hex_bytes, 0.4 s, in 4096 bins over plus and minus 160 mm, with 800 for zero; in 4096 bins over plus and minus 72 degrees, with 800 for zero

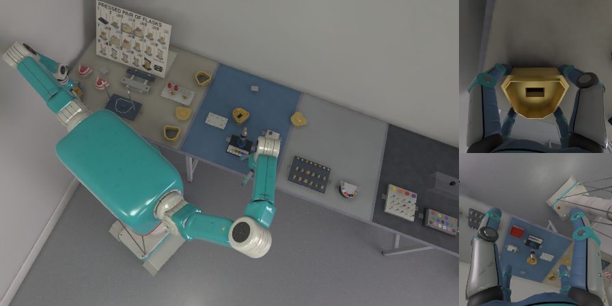R 209 1137 407, 0 100 0, -75 0 66, 126, tips 0 -73 123, 72 0 123, 0 72 123, -72 0 123. L -700 1548 955, 2 100 -1, 65 0 76, 93, tips 0 54 123, 55 0 123, 0 -53 123, -53 0 123. Base. Camera 2419, 9 92 38, 100 -10 0

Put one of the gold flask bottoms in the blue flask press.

8008008008008008000008008008008008008008008008008008008007F87FC8048008008007058007608026A68007CB80095B7CD95D8007CD800800800
